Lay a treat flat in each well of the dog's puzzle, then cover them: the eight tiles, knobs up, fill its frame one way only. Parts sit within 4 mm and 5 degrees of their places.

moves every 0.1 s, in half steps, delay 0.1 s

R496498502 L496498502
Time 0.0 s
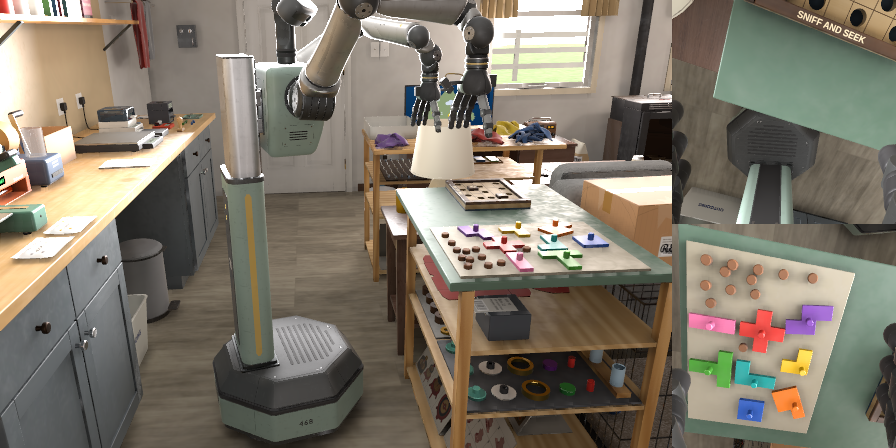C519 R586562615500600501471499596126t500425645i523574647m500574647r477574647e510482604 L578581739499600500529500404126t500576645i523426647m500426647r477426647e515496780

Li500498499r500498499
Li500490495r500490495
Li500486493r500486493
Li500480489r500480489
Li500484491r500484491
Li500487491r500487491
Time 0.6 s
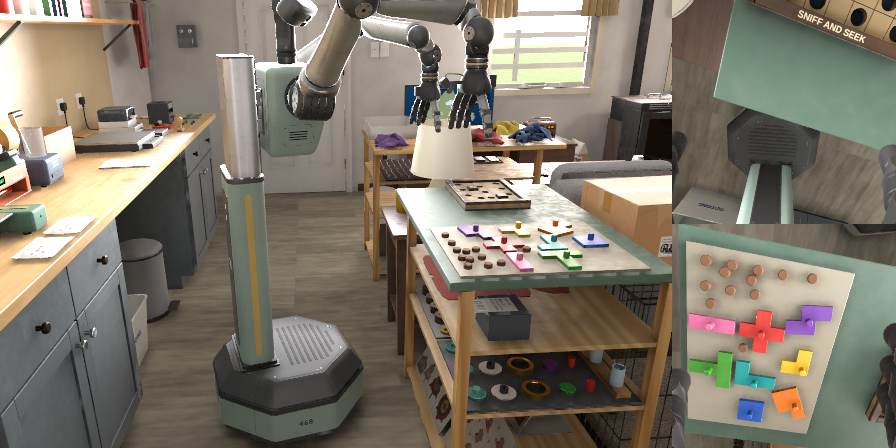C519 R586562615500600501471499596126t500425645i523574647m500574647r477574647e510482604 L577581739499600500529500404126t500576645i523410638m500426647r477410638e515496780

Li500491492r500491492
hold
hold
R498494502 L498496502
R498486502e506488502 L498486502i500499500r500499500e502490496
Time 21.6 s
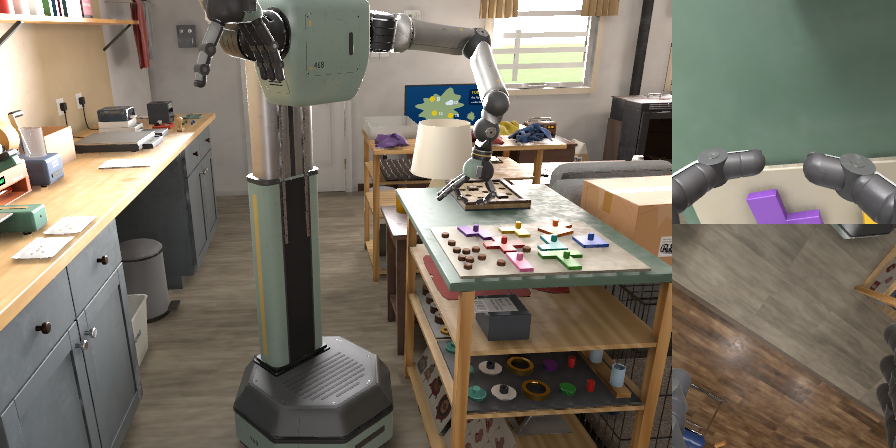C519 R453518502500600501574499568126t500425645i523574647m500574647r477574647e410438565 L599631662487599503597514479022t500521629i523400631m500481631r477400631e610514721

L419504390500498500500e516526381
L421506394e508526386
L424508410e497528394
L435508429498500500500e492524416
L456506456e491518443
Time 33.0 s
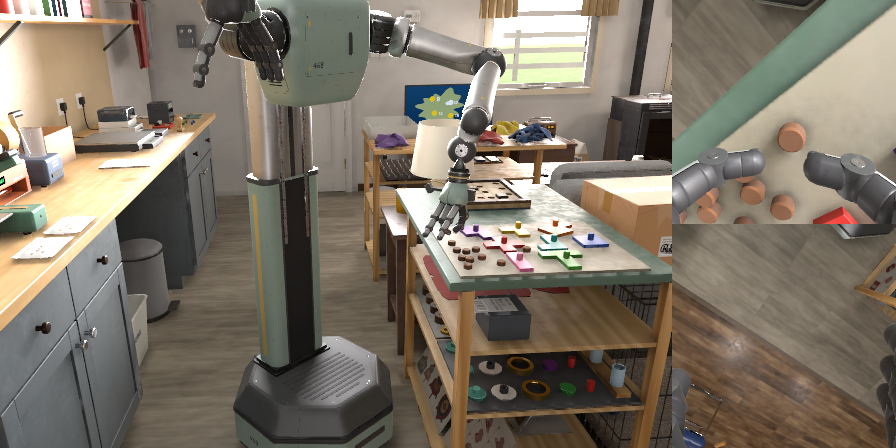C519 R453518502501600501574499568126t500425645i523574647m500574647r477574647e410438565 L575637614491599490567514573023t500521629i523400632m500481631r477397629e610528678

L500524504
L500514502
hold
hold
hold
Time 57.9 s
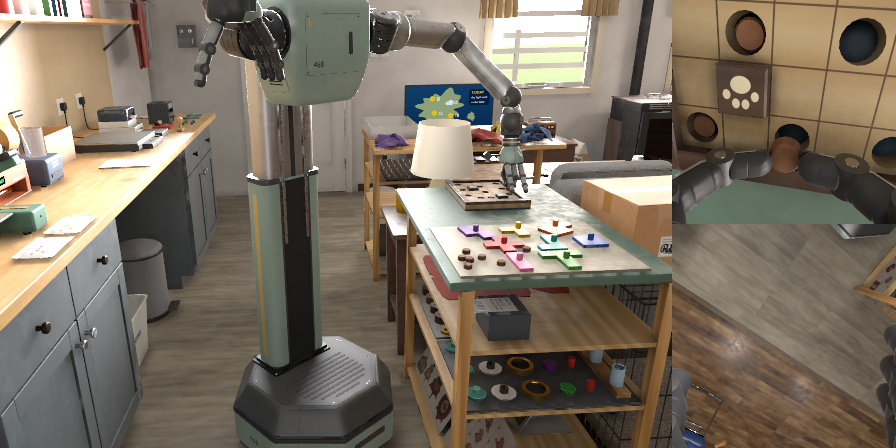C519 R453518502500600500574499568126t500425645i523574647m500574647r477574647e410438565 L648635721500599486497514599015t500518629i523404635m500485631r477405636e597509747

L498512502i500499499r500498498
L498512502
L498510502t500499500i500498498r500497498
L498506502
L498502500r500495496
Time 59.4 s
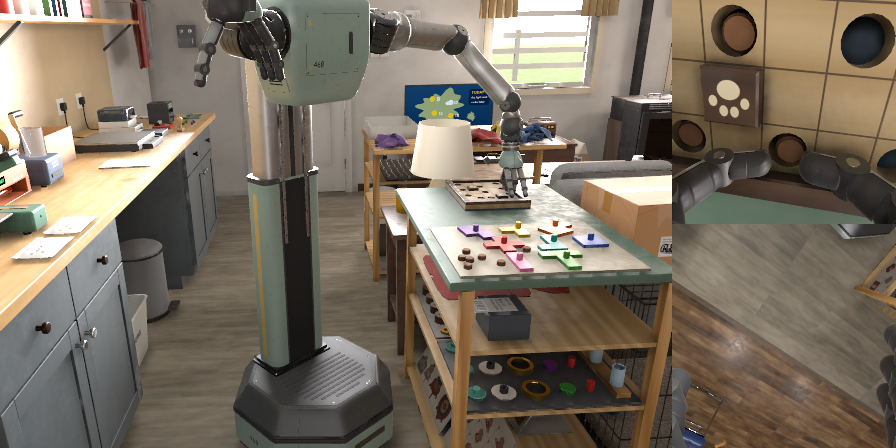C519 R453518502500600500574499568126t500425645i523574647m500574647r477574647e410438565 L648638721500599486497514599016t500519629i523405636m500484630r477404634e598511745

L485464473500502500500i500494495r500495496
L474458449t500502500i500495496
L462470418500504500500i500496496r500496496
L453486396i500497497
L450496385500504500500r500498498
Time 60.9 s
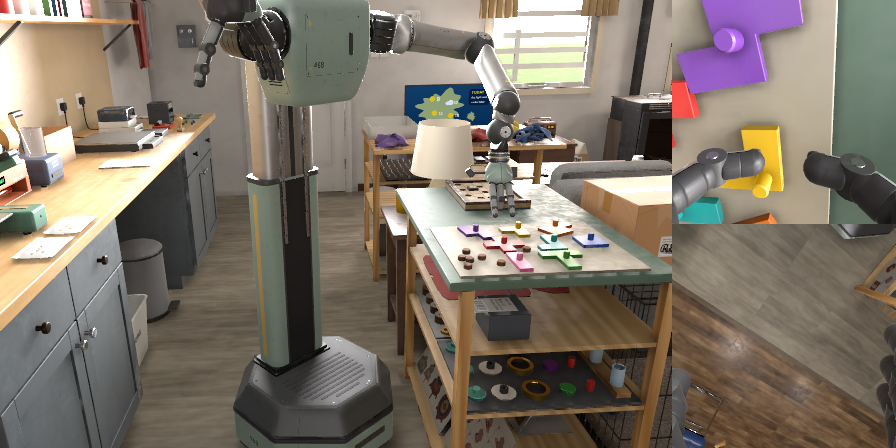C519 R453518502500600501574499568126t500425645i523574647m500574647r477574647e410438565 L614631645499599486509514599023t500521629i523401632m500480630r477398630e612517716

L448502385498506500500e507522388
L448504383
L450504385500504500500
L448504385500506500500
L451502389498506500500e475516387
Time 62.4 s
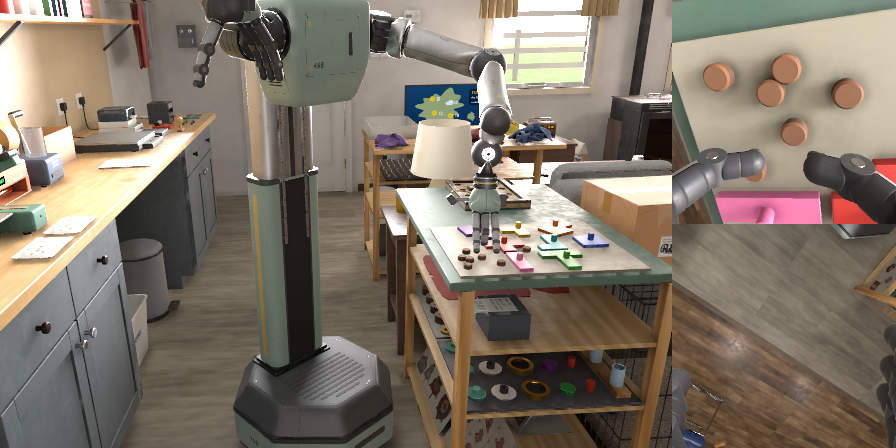C519 R453518502501600501574499568126t500425645i523574647m500574647r477574647e410438565 L589634587498599486516514598023t500521629i523401632m500480630r477398630e605527660

L502526504
L500534504
L500534502
L500524502
L500514502
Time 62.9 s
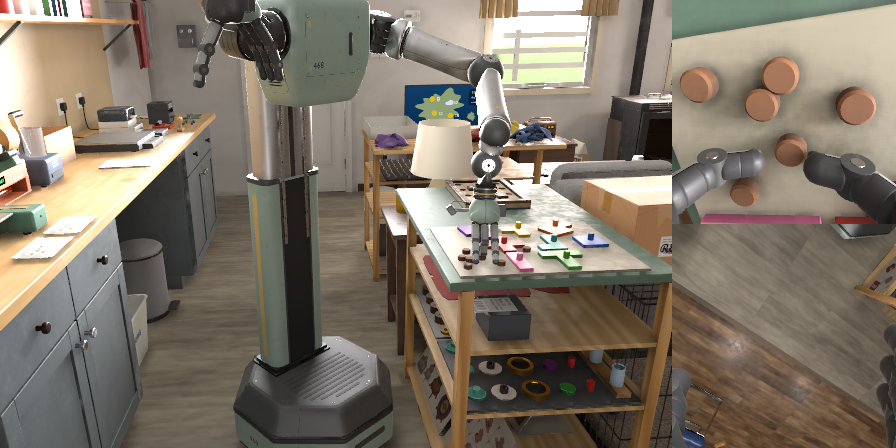C519 R453518502501600501574499568126t500425645i523574647m500574647r477574647e410438565 L589641587498599487516514598023t500521629i523401632m500480630r477398630e603531659

hold
L500500504
hold
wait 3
L502498504
L502498506
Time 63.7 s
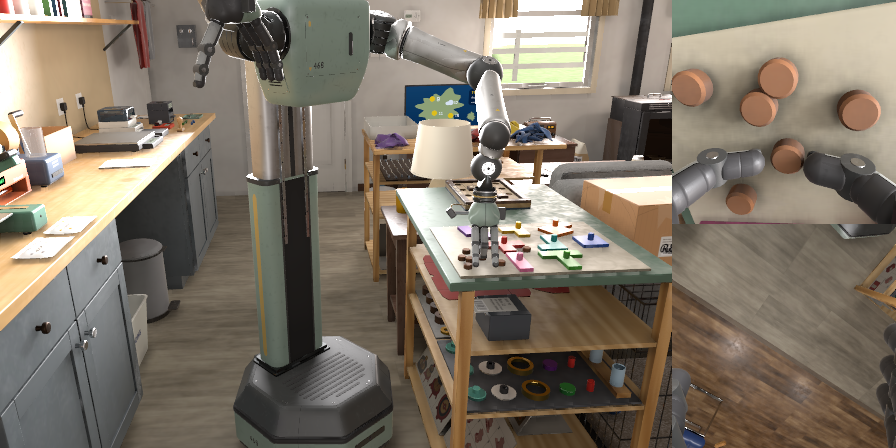C519 R453518502501600501574499568126t500425645i523574647m500574647r477574647e410438565 L589643587498599486516514598023t500521629i523401632m500480630r477398630e603532659

hold
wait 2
L500500502t500496500i500496497m500503500
L498502500t500495500m500505500
hold
Lt500496500m500505500
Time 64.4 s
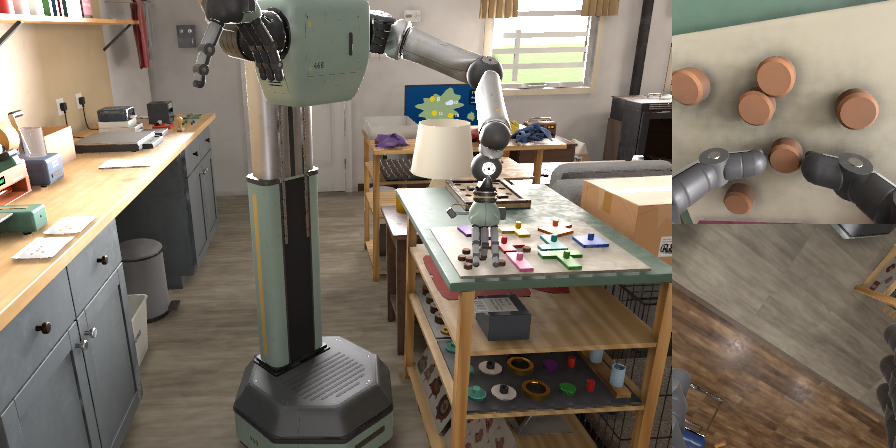C519 R453518502501600501574499568126t500425645i523574647m500574647r477574647e410438565 L589643587498599486516514598019t500519629i523399631m500482631r477398630e603533659

Lt500501499m500501499
Lt500500499i500502502m500503498r500501501
L502498502i500505504r500503502
L500494502t500498499m500504499r500504503
L500482502i500504503m500503499r500503503
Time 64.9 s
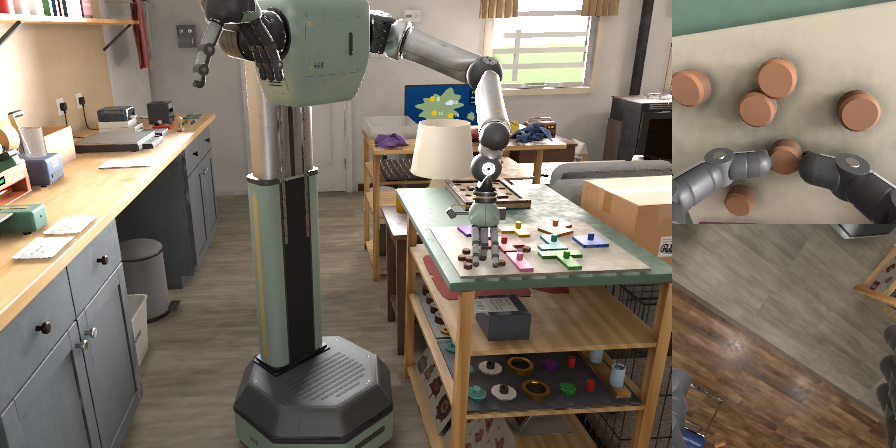C519 R453518502501600501574499568126t500425645i523574647m500574647r477574647e410438565 L589643587498599486516514598016t500518629i523399631m500485630r477400631e603533659

L502470506i500505504r500506504e508480502
L503450516i500506504r500506504e517468517
L508438534m500503499r500504503e526464535
L519450569r500503502e533470564
L527472601e534476590
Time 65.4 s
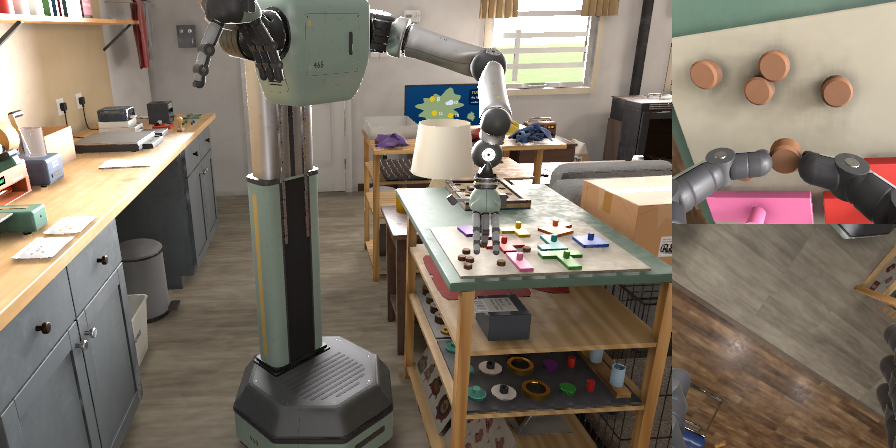C519 R453518502501600501574499568126t500425645i523574647m500574647r477574647e410438565 L590633590498599486516514598015t500518629i523408637m500485630r477407637e607526664

L532490620500502500500
L538496630
L536500634
L536500632
L536500634e492474620
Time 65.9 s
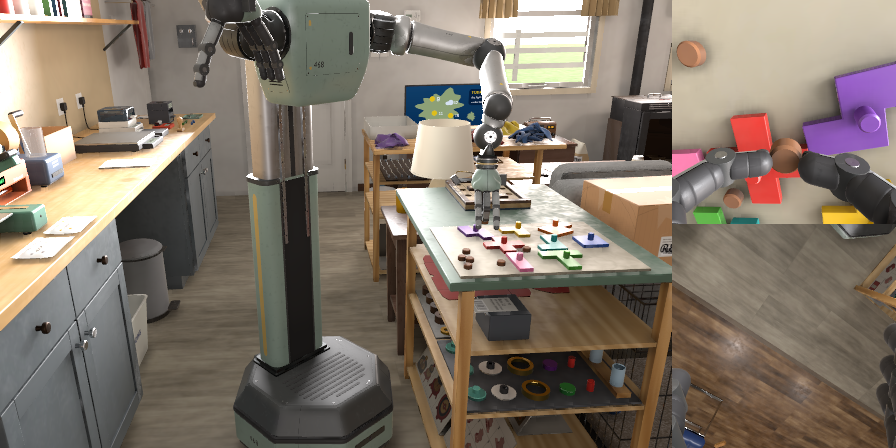C519 R453518502501600501574499568126t500425645i523574647m500574647r477574647e410438565 L599629622498599486517514597015t500518629i523409638m500485631r477409638e614521695

L536500632
L536500630
L536500632
L536500634
L536500630
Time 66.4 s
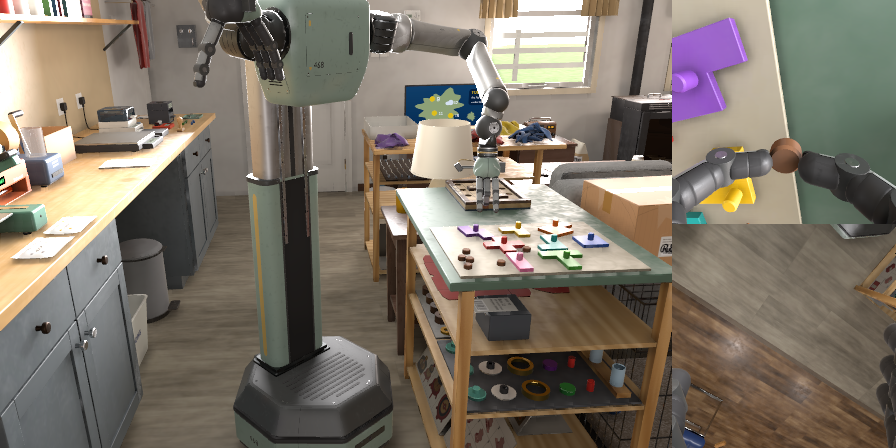C519 R453518502501600501574499568126t500425645i523574647m500574647r477574647e410438565 L609629659498599486517514598015t500518629i523409638m500485631r477409638e607514729

L536500632
L536498632
L536498632
L536498632500502500500
L536500632e462484540
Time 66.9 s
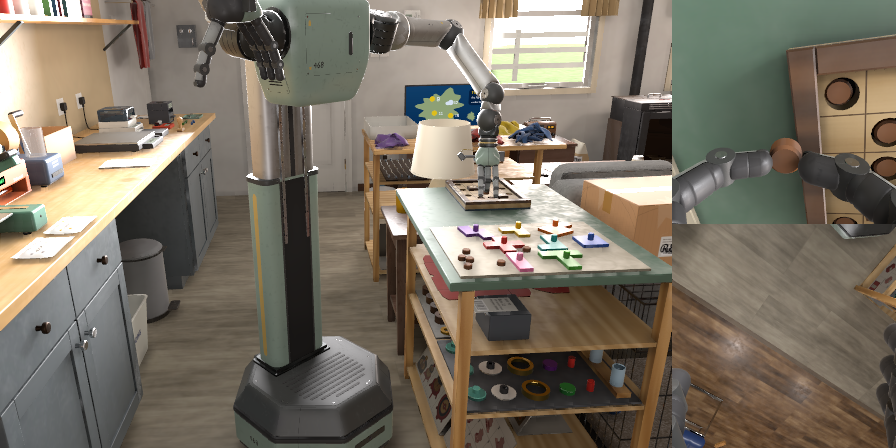C519 R453518502501600501574499568126t500425645i523574647m500574647r477574647e410438565 L620629695498599486517514597015t500518629i523409638m500485631r477409638e593506752

L534502626e468490531
L529512608e481496515
L522522587
L513524555
L505518522
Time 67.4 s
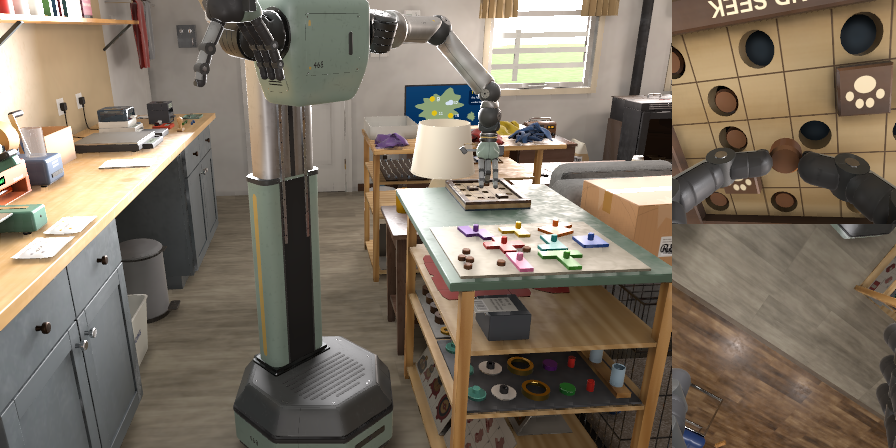C519 R453518502501600500574499568126t500425645i523574647m500574647r477574647e410438565 L628632727498599486518514597015t500518629i523409638m500485631r477409638e586503759

L500510508
hold
hold
hold
hold
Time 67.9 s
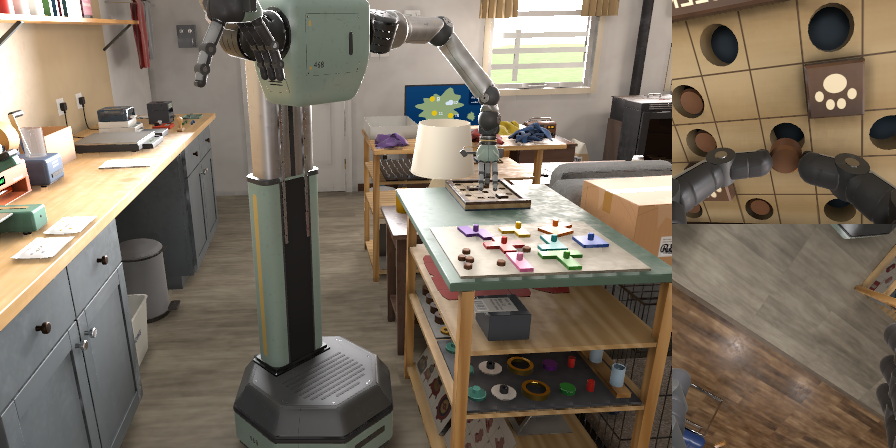C519 R453518502500600500574499568126t500425645i523574647m500574647r477574647e410438565 L629635730498599486518514597015t500518629i523409638m500485631r477409638e587504758

L498498498
L496498496
hold
L498498500
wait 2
L498504502t500499499m500502499
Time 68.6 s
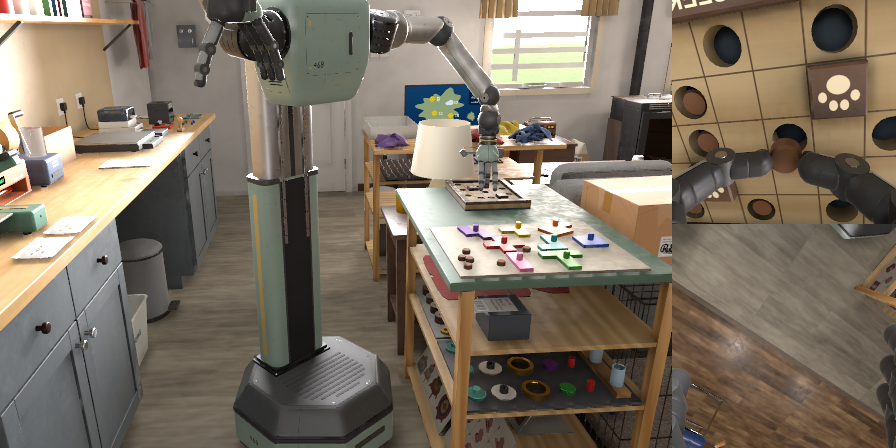C519 R453518502500600501574499568126t500425645i523574647m500574647r477574647e410438565 L629635730498599486518514597015t500518629i523409638m500485631r477409638e587504758

L498510502t500501500m500501500
L498514502t500499500
L500514500
L498512500t500499500
L498508500
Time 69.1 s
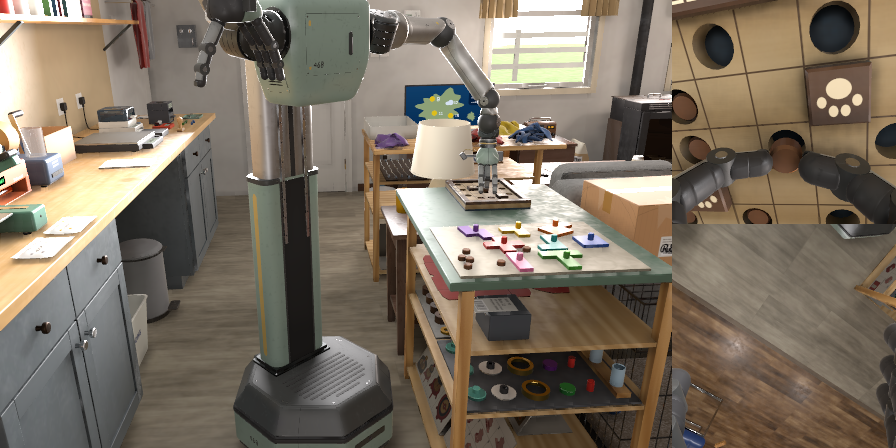C519 R453518502501600500574499568126t500425645i523574647m500574647r477574647e410438565 L629638730498599486518514597015t500518629i523409638m500485631r477409638e589505756

hold
hold
hold
Lt500503499m500497499
L498500500t500504499m500496499
Lt500504500i500499499m500495500r500499499
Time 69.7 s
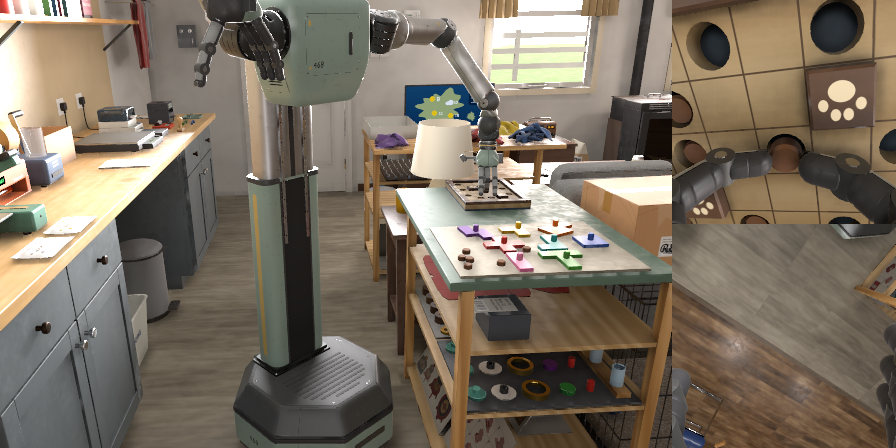C519 R453518502501600500574499568126t500425645i523574647m500574647r477574647e410438565 L629639730498599486518514597016t500519629i523409638m500484630r477409638e590505755

Lt500501500i500494496m500498500r500494496
L496488498i500492494m500498500r500491494
L494474492i500492495m500499500r500491494
L485460469i500494495r500494495
L477456441i500496497
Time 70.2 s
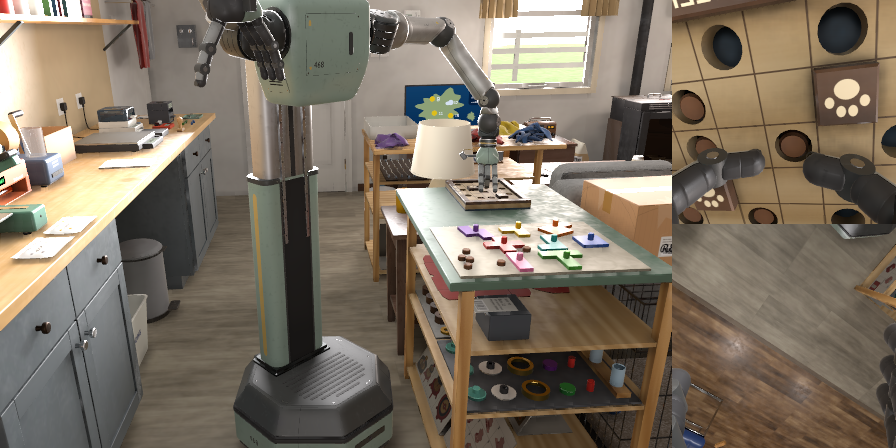C519 R453518502500600500574499568126t500425645i523574647m500574647r477574647e410438565 L629637729498599486518514597022t500521628i523402633m500481630r477401632e589504757

L466470410r500497497
L458488386i500498499
L456496376
L454498374r500496496
L454498376i500499499
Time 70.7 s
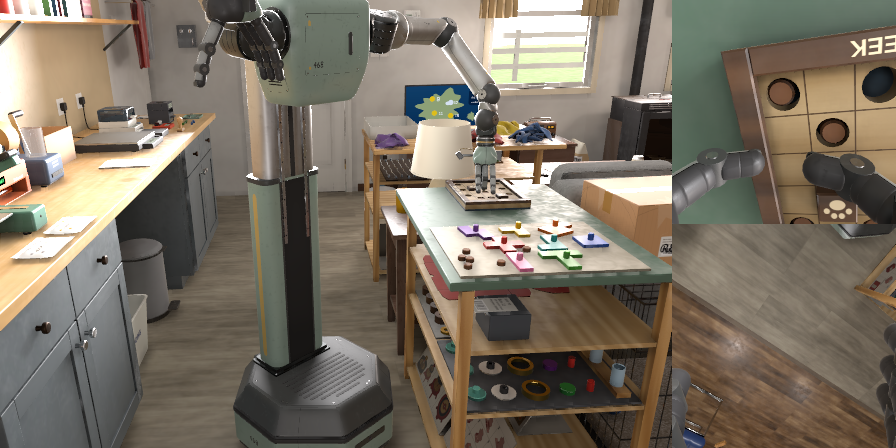C519 R453518502501600500574499568126t500425645i523574647m500574647r477574647e410438565 L620631703498599486518514597022t500521628i523398630m500480630r477400632e591505754

L452498374
L452498376r500497498
L452498374e555526409
L452498374r500497497
L454498374r500499499
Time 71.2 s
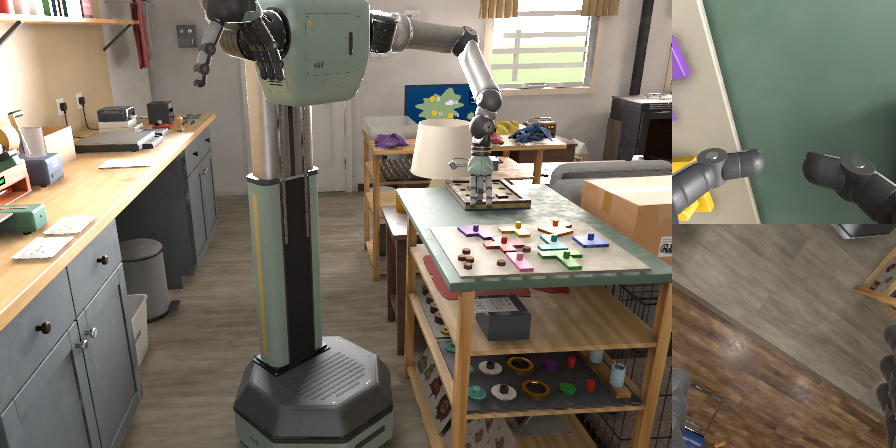C519 R453518502500600500574499568126t500425645i523574647m500574647r477574647e410438565 L606631665498599486518514597022t500521628i523399631m500480630r477398630e604512736

L450502373
L454500376
L454502374e520524371
L452504376
L452504372
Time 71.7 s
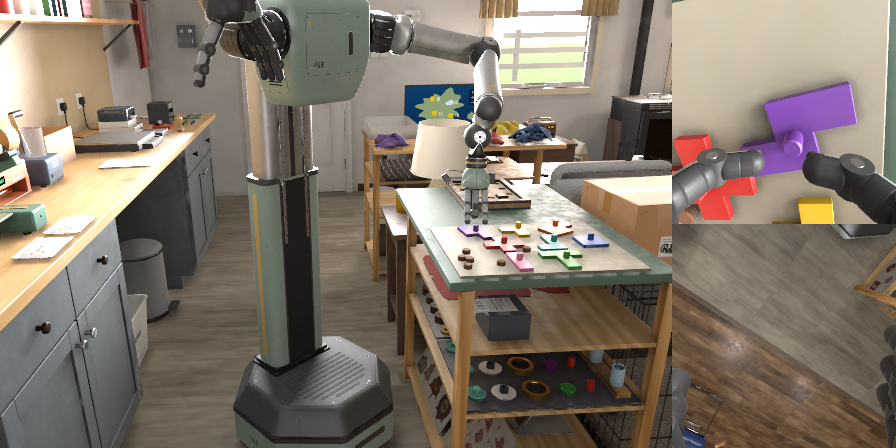C519 R453518502500600500574499568126t500425645i523574647m500574647r477574647e410438565 L595631633498599487518514597022t500521628i523399631m500480630r477398629e613520704

L454506380500498500500
L459506390
L464504410e477512405
L477502443
L489500471
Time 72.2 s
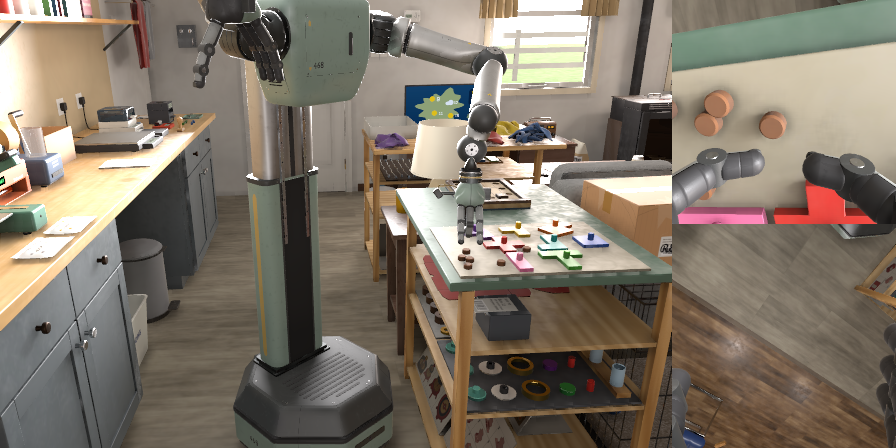C519 R453518502501600501574499568126t500425645i523574647m500574647r477574647e410438565 L582633599498599487517513598022t500521628i523399630m500480630r477398629e609527671

L496500492
L500498502
hold
hold
hold
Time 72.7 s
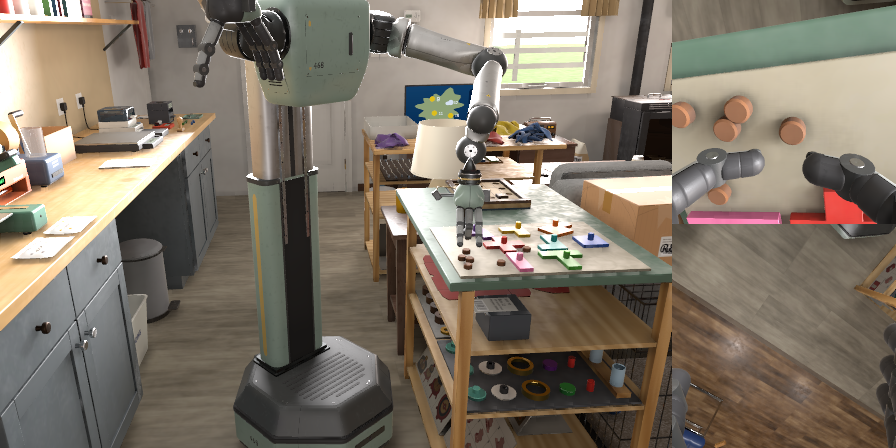C519 R453518502501600501574499568126t500425645i523574647m500574647r477574647e410438565 L582634597498599487517514598022t500521628i523399630m500480630r477398629e608527667

hold
hold
L502500504
hold
hold
L500498504
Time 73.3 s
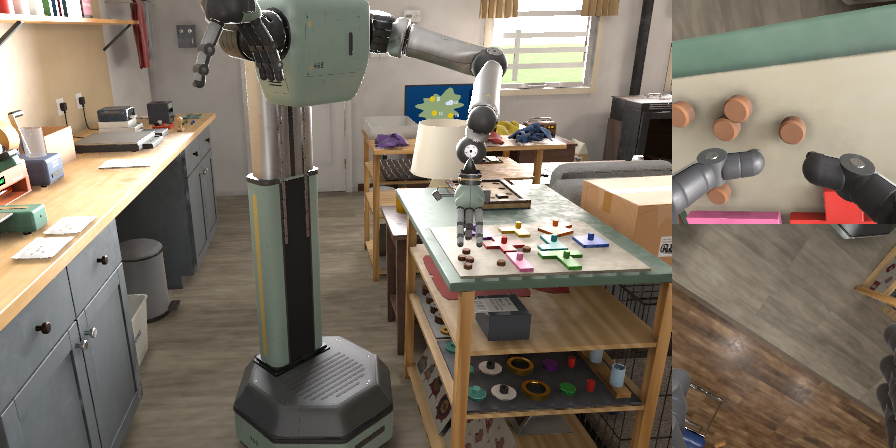C519 R453518502501600501574499568126t500425645i523574647m500574647r477574647e410438565 L582634597498599487517514598022t500521628i523399630m500480630r477398629e608527668

hold
L500506502
L500520502
L498532502
L498534502
L500528502
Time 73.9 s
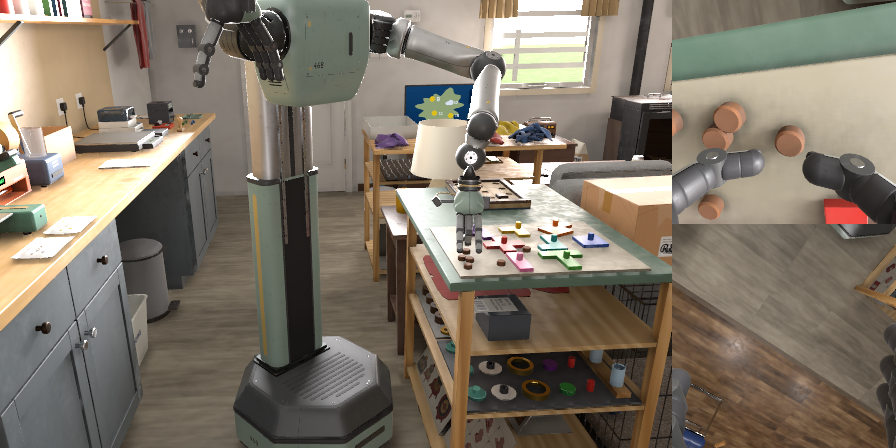C519 R453518502501600501574499568126t500425645i523574647m500574647r477574647e410438565 L582639597498599487517513598022t500521628i523399630m500480630r477398629e607529667

L502520504
L500510504
hold
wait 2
L500500502t500497500m500503500
Lt500495500m500505500
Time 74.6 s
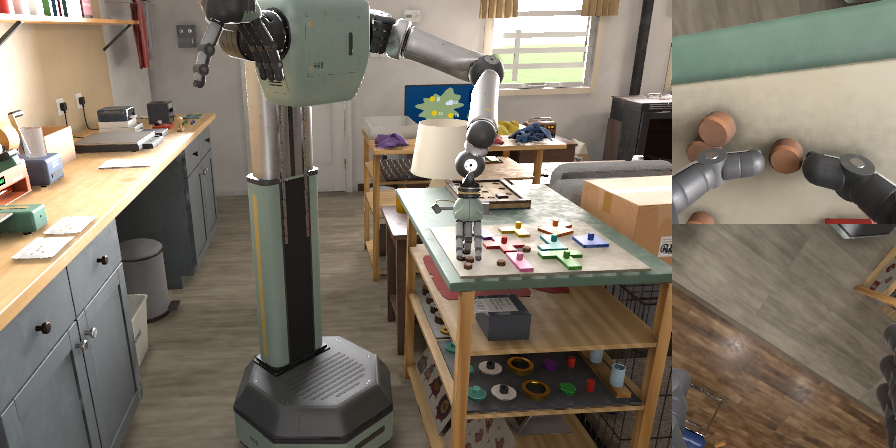C519 R453518502501600501574499568126t500425645i523574647m500574647r477574647e410438565 L582643597498599487517514598022t500521628i523399630m500480630r477398629e606532666

hold
Lm500505500
Lt500501500i500499499m500501499
Lt500500499i500501501m500503498r500504503
L500498502i500503502r500506505
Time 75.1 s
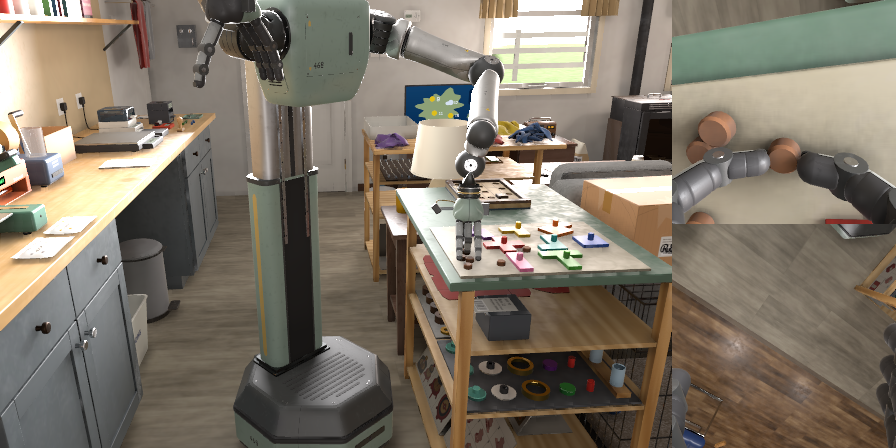C519 R453518502501600501574499568126t500425645i523574647m500574647r477574647e410438565 L582643597498599486517514598016t500518629i523399631m500484631r477398629e606532666

L500494502t500498499i500503503m500503499r500506505
L500484502i500503502r500506505
L502472504i500505504r500506504
L505452514i500504503
L508438532i500505503m500503499r500503502e522460533
